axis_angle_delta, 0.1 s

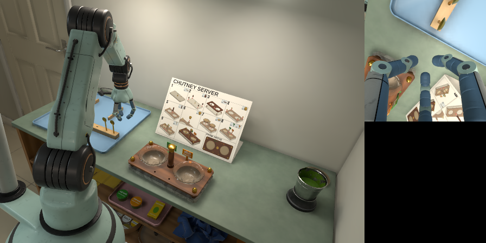R 455 213 157, -1 -1 -100, 100 2 -1, 28, tips 0 -22 147, 19 11 147, -19 11 147. Base. Camera -315 -467 831, 74 36 -56, 48 -87 7

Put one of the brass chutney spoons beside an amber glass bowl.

position: -0.3 5.4 -0.7; rotation: 0.58 -0.31 0.76 1.2; gripper: 2.8; thumb: 0.0 0.0 0.0; index: 0.0 0.0 0.0; middle: 0.0 0.0 0.0
